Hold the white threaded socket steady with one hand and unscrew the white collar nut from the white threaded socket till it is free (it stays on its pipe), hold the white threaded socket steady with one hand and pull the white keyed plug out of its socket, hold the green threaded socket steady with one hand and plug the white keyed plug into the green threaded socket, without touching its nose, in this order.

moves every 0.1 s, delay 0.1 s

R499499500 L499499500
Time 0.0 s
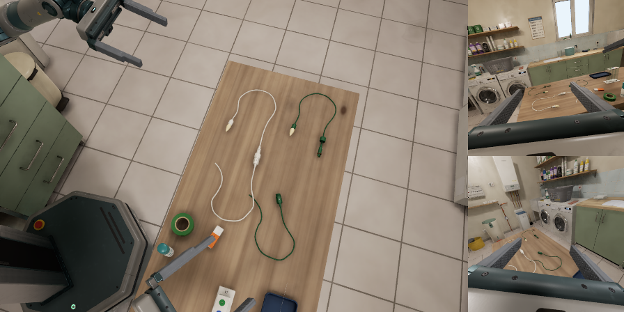C567 R499664259571533562555528422128e411601154 L447664396591515463462504408128e313694437

hold
R499499502501499500500
R499500505502498500500
R499500509503496500500 L498499500
R500501513504493501500
R500502518504491501500
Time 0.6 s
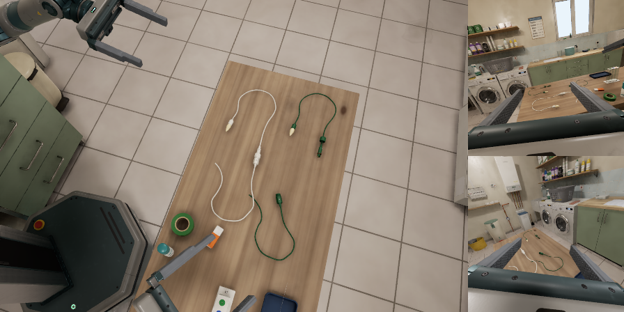C567 R499664261570532564557530423128e411603153 L448664396591515463462504408128e313694437

R500504522505489501500
R499506527505487501500
R498508530505486502500
R497509534505484502500
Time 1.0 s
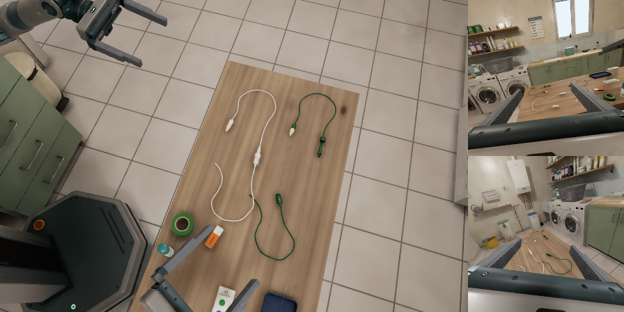C567 R499665267561530573565535432128e415613152 L447664396591516463462504408128e313694437

R496512538504482503500
R494515541502481503500
R493519543500480503500e537545516
R492522545497479502500e539546521
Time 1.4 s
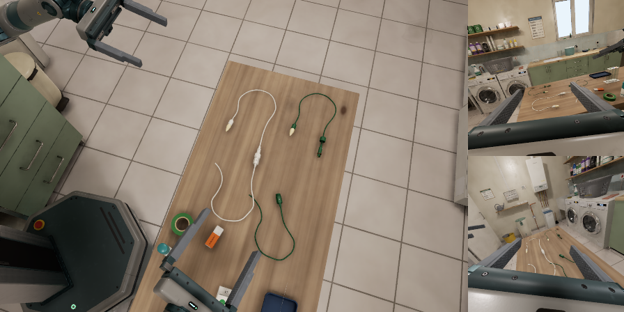C567 R498669279545527585575540448128e424627154 L447664396591516463462504408128e313694437

R492525547495478502500e542548527
R493528547492478502500e545542533
R493531546489479502500e546537539
R495532545486480501500e547531545
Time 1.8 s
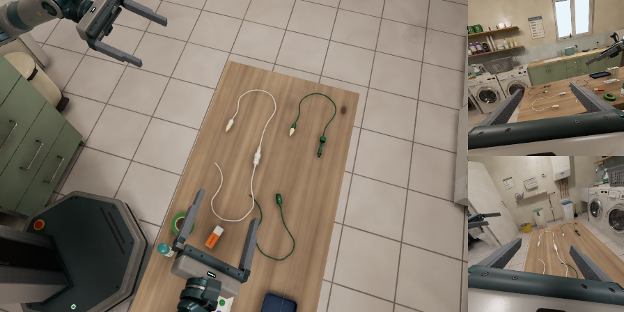C567 R496677295522532592585540466128e437641162 L447664396591516463462504408128e313694437

R497531543483482500500e547525550
R500530541480483499500e546517553
R503528537478485498500e545510557
R507525533477488497500e543503560
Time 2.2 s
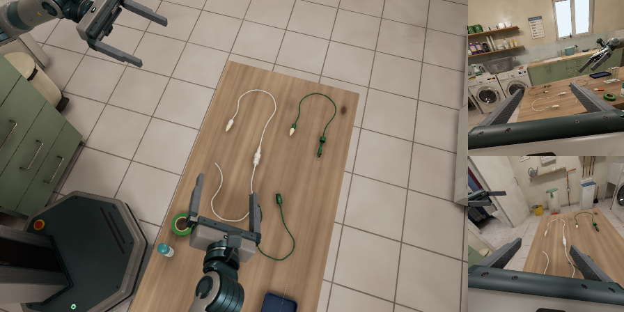C567 R495688309501548588591536479128e451651177 L447664396591516463462504408128e313694437

R511521529476490496500
R515516525476493494500
R518511520476495493500
R520505516477497492500
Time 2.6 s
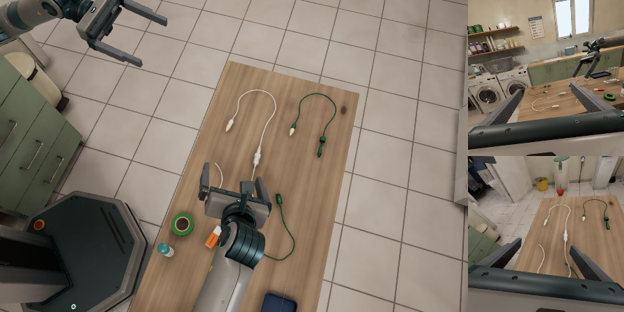C567 R498696320492569572595527484128e464651196 L447664396591516463462504408128e313694437

R521501513478498492500
R520496510479500492500
R519493507481501492500
R518491505484502492500
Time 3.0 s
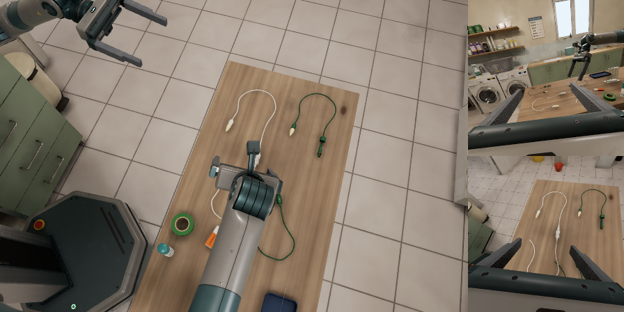C567 R505698325497585552597514482128e472646212 L447664396591515463462504408128e313694437

R516490503487502493500
R512491502490502494500
R508492501492502496500
R505494501495501497500
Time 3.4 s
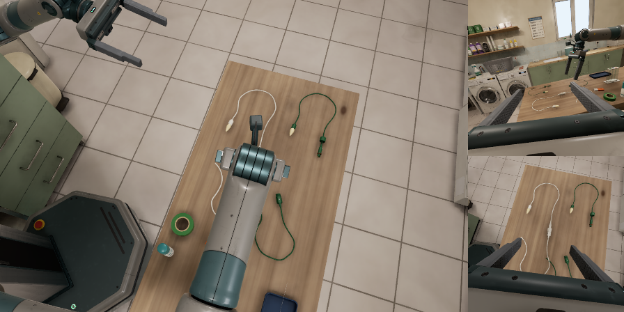C567 R511695326505593537597503478128e475640223 L447664396591515463462504408128e313694437

hold
hold
hold
hold
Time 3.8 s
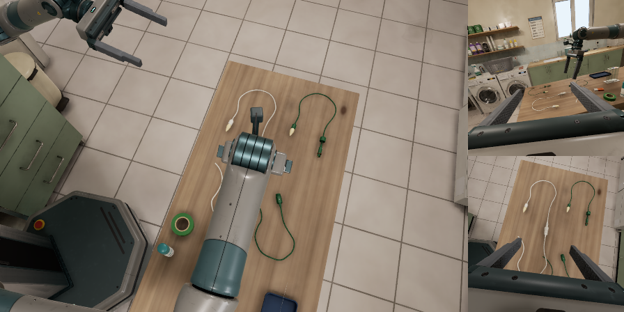C567 R513694327508594533597500477128e475639225 L447664396591515463462504408128e313694437

hold
hold
R498498499
hold
R498498499
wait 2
R499509503500500500460
R500520507500500500460
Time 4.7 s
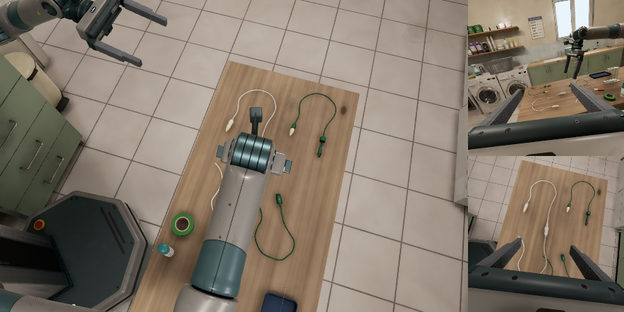C567 R512694327508594533597500477128e475639225 L447664396591515463462504408128e313694437

R502535512500500500460
R503545516500500500460
R504551518500500500460
R503552518500500500483
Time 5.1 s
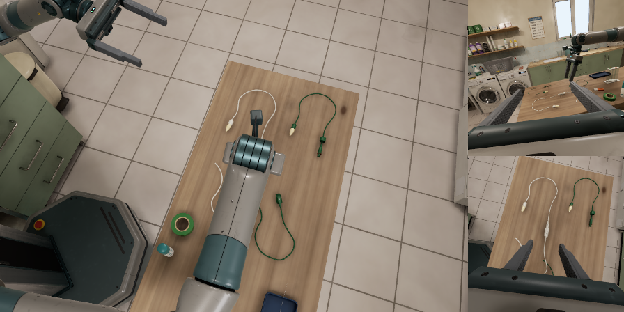C567 R513703330508594533597500477053e476643229 L447664396591515463462504408128e313694437

R503546516
R502537513
R501523508
hold
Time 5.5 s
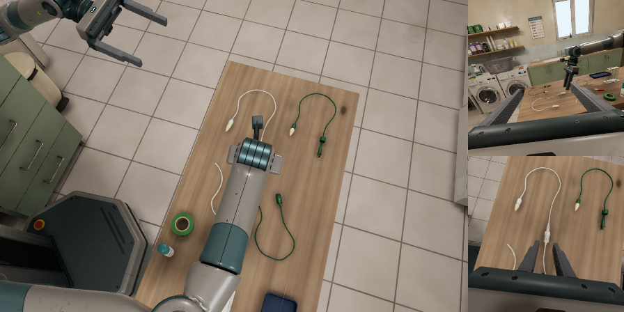C567 R514719336507594533597501477036e476651235 L447664396591516463462504408128e313694437

hold
hold
hold
R500509503501500500492
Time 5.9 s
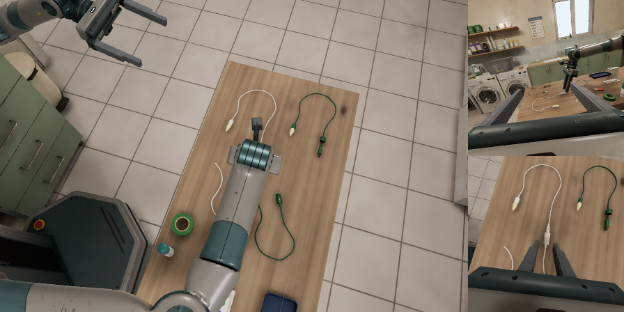C567 R515722337507594533597500477036e476653236 L447664396591515463462504408128e313694437

R501518505
R501521506
R501517505500501499500
R500509503
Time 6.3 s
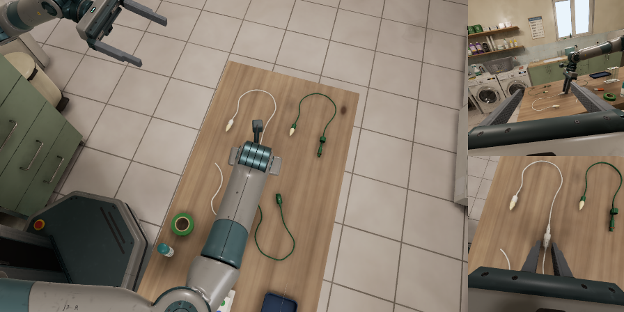C567 R515728338507594534597501477028e476655237 L447664396591515463462504408128e313694437

hold
R499501500500500500472
hold
hold
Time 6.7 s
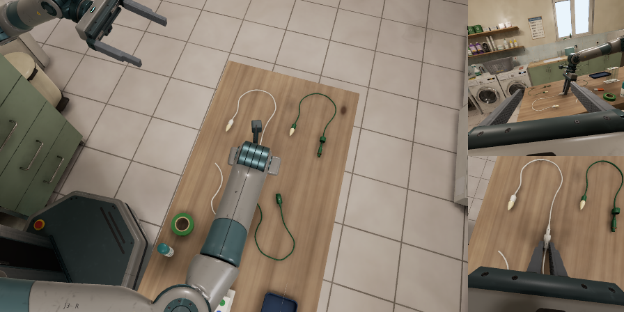C567 R515729339508594534597500476015e476656238 L447664396591515463462504408128e313694437

hold
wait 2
R500494500501497499500 L508503492500501500460
R499488500502494499500 L518507483500503501460
R499484501503489499500 L530511472501506502460
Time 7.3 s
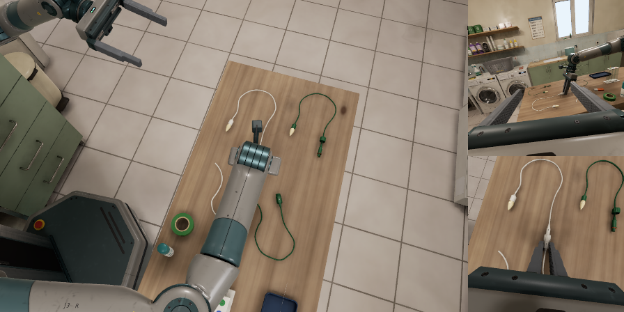C567 R515729339508594534597500477015e476656238 L448664396591515462462504408126e313694437

R498484501505484499500 L538514464501507502460
R497486501506481500500 L543516459501508502460
R497487500506479500500 L546519456501508502488
R497487500506479500500 L547519455501509503500
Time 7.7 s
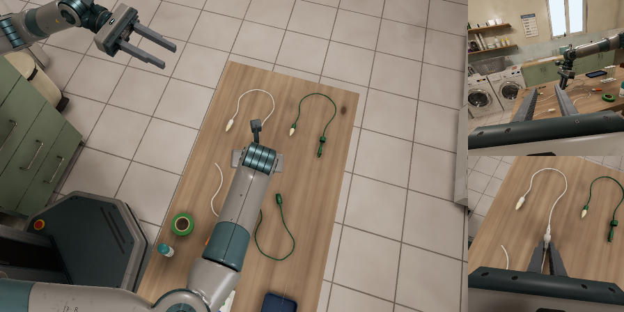C567 R515724339503592539600500493015e476655236 L459669386588518456455503411046e327697433

R496487500506478501500 L548519455501509503500
R496487500507478501500 L548519455501509503500
R496487499507478502500 L548519455501508502500
R497488497506479502500 L547520455501508503500
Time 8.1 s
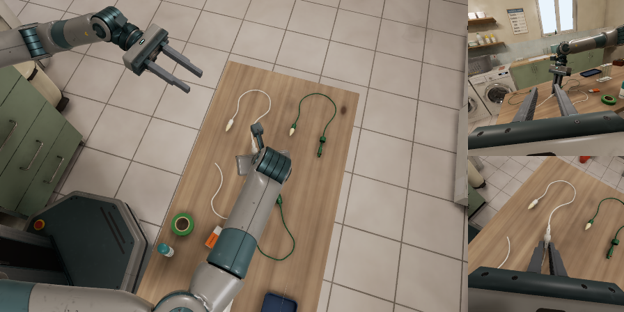C567 R514720340492589544598500517015e475656236 L476676371582521447445503416044e346698425

R496488496506479502500 L546521455501508503500
R497489495506479502500 L544525457501508503500
R497490494506478502500 L542529458501508502500
R497491493505478503500 L537536461501508502500
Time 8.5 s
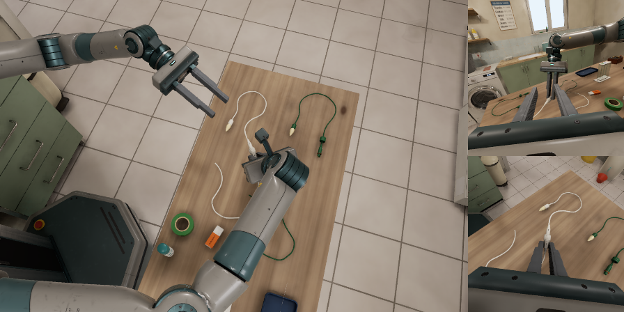C567 R514717338479585547591500541015e475657239 L492683356576524439437501422044e363697414

R497491492504479503500 L532540465501508502500
R497492493504481503500 L525541471501507502500
R497493493503484502500 L518536477501506502500
R497495496502489502500 L510523485
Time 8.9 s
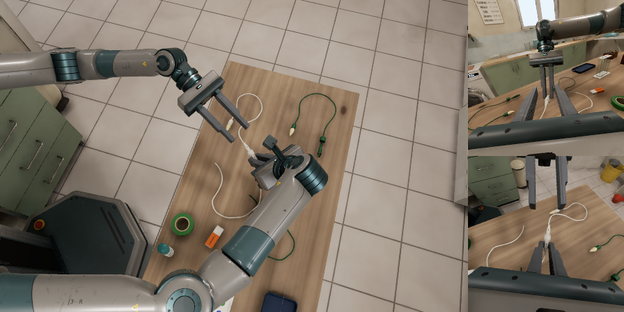C567 R513715336464582545579501561015e476657246 L504696344569526432430500429044e375697401

R498496498501494501500 L504511493
hold
hold
hold
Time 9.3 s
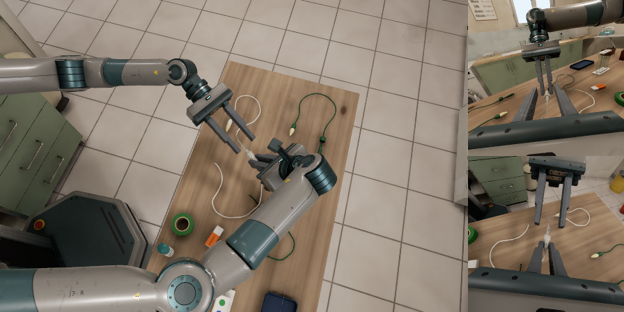C567 R513714335458580543572501569015e476657250 L507702341566527430428500431044e378697396

R498499499
hold
hold
hold
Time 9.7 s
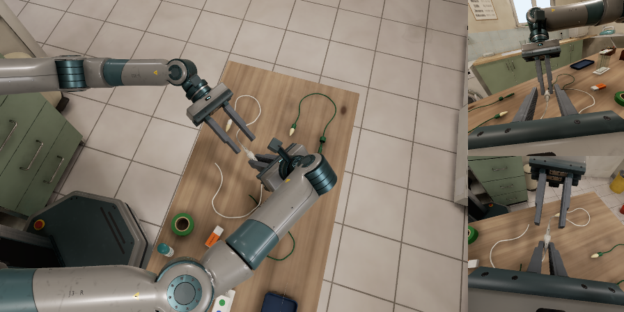C567 R513714335458580543572501569015e476657250 L507702341566527430428500431044e378697396

hold
hold
L498497500
L497497500
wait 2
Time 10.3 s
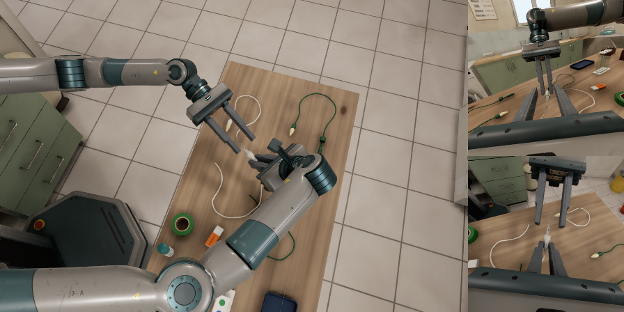C567 R513714335458580543572501569015e476657250 L507702341567527431428500431044e378697397

hold
L499506500
L501513499
L503521497501500501500
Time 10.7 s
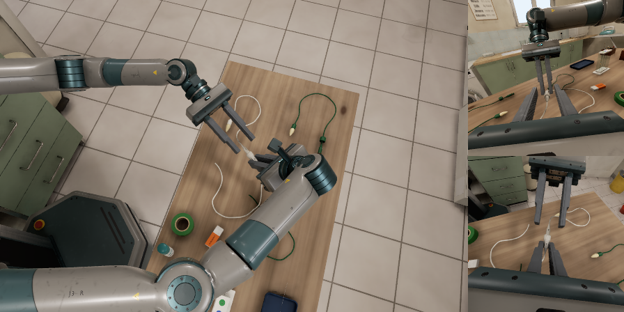C567 R513714335458580543572501569015e476657250 L507703341567527431428500431044e378697397

L505523494501501501483
L507519492
L507513491503501498500
L505505493514506485500
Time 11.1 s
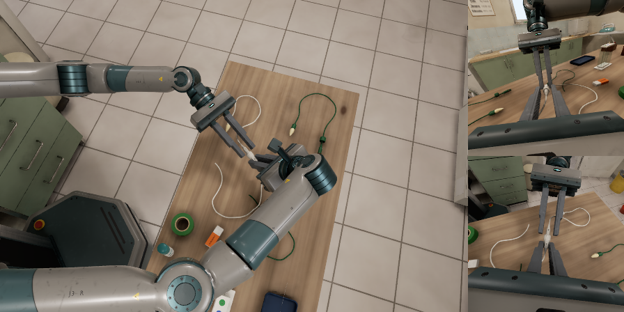C567 R513714335458580543572501569015e476657250 L509710339566528430427500432027e380699393

L502501496527511471500
L500499499537516460500
L499499500541518455500
L499499500543519454500
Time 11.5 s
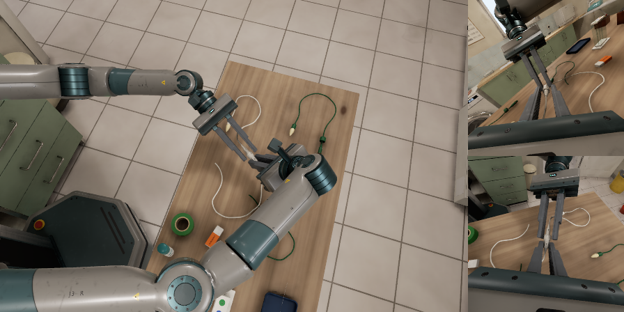C567 R513714335458580543572501569015e476657250 L511711337566529430426542447027e381699390

L498499500543519454500
L498498500543518453500
L498498500543518453500
L498498500543518453500
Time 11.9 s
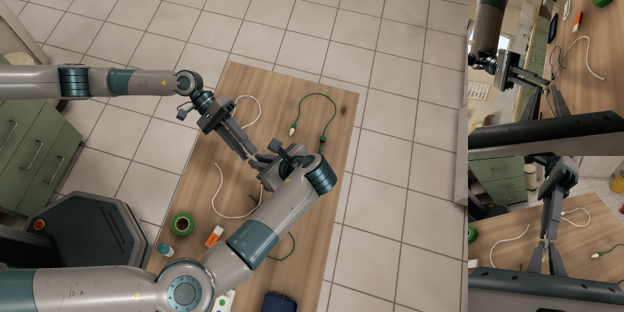C567 R513714335458580543572501569015e476657250 L511711337566528431456590495027e381699390

L499498500541518456500
L499499500530513469500
L499499500516507483500
hold
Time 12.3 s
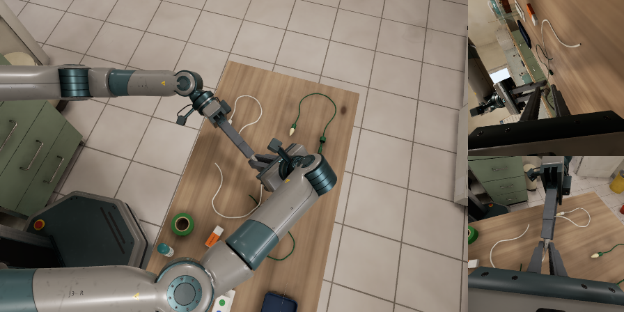C567 R513714335458580543572501569015e476657250 L511711337566529431501592539027e381699390

L498498501501501498473
hold
L498498500500500500500
hold
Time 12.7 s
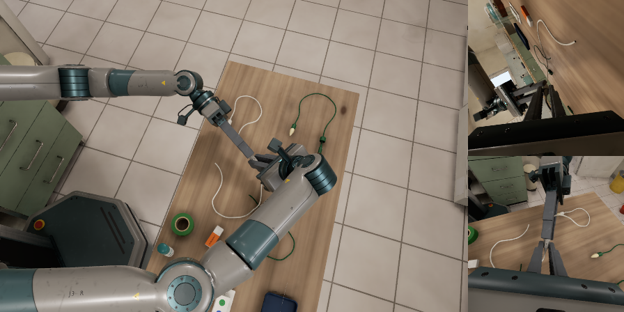C567 R513714335458580543572501569015e476657250 L511711337566528430505591541017e381699390

hold
hold
L498498500485493516500
L498499500470487532500e502500496
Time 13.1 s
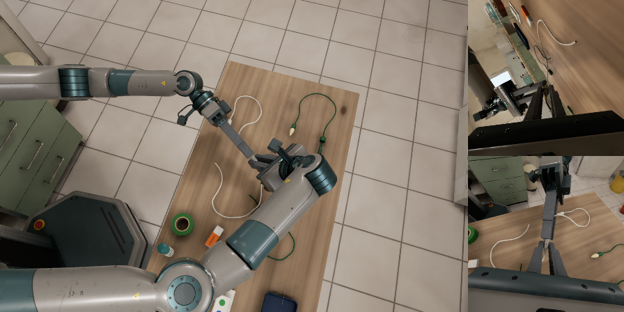C567 R513714334458580543572501569015e476657250 L511711337566528431504591541017e381699390

L498498501458482545500
L498498500453480550500
L498498500452479551500
L498498500452479551500
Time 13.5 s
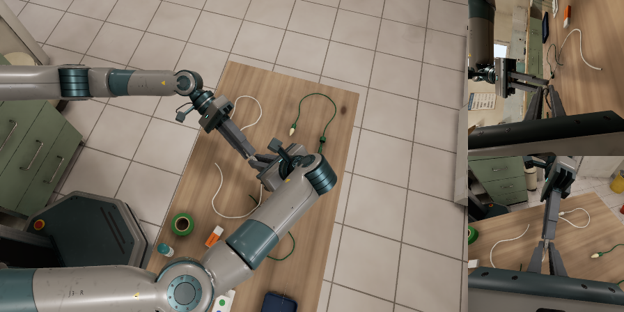C567 R513713335458580543572501569015e476657250 L511711337566529431454589493017e381699390

L498498500452479551500
L498498500452479551500
L498498500452479551500e503499497
L498498501452479551500
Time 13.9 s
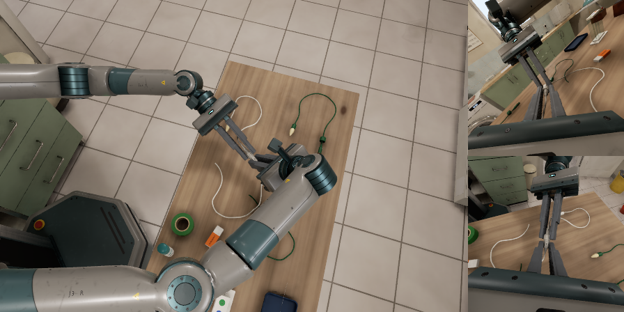C567 R513713334458580543572501569015e476657250 L511712337566529431425532442017e381698391

L499498501452479551500
L499498501452479551500
L499498501452479551500
L498498501452478551500
